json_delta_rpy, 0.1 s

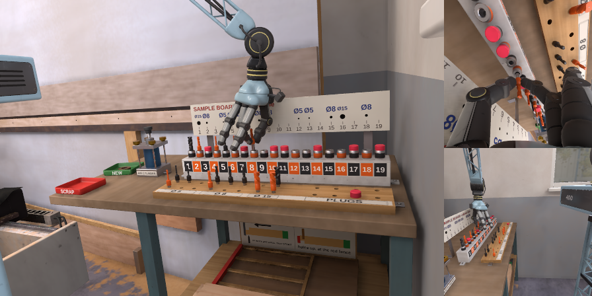R 574 -496 134, 10 14 -98, -72 69 3, 7, tips 0 -15 175, 30 102 174, 0 15 177, -30 99 175. Base. Camera -398 -556 311, 97 16 -20, 14 -98 -10

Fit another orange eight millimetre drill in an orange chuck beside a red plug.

{"arm": {"position": {"x": 0.2, "y": -0.4, "z": -2.2}, "rotation": {"roll": 0.3, "pitch": 0.1, "yaw": 0.0}, "grip": 0.00}}
